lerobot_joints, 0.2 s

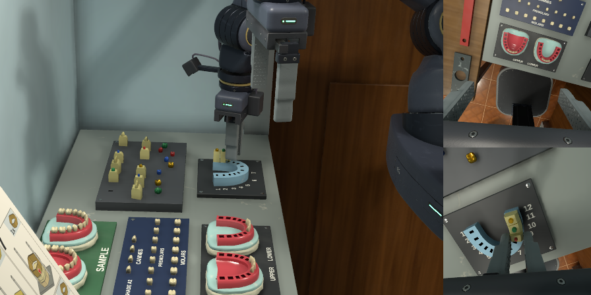R joints 10 36 4 114 -42 35 56, 417 -244 47, 1 0 -100, -46 -89 0, 16. L joints -29 26 -7 90 -16 73 29, 451 95 275, 0 0 -100, 0 -100 0, 110. Torso joints 520. Base. Camera 686 934 580, -19 -90 -40, -98 19 4
{"right_j1.pos": 10.0, "right_j2.pos": 35.9, "right_j3.pos": 3.8, "right_j4.pos": 113.8, "right_j5.pos": -41.7, "right_j6.pos": 34.6, "right_j7.pos": 56.2, "right_grip.pos": 14, "left_j1.pos": -29.3, "left_j2.pos": 25.6, "left_j3.pos": -7.1, "left_j4.pos": 90.4, "left_j5.pos": -16.2, "left_j6.pos": 72.8, "left_j7.pos": 28.7, "left_grip.pos": 100, "t1.pos": 519.9, "forward.pos": 0.0, "left.pos": 0.0, "turn_left.pos": 0.0}

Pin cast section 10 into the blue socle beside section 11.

{"right_j1.pos": 10.0, "right_j2.pos": 36.6, "right_j3.pos": 3.5, "right_j4.pos": 113.8, "right_j5.pos": -42.3, "right_j6.pos": 33.9, "right_j7.pos": 56.7, "right_grip.pos": 12, "left_j1.pos": -29.3, "left_j2.pos": 25.6, "left_j3.pos": -7.1, "left_j4.pos": 90.4, "left_j5.pos": -16.1, "left_j6.pos": 72.8, "left_j7.pos": 28.7, "left_grip.pos": 100, "t1.pos": 519.1, "forward.pos": -0.1, "left.pos": 0.0, "turn_left.pos": 0.0}
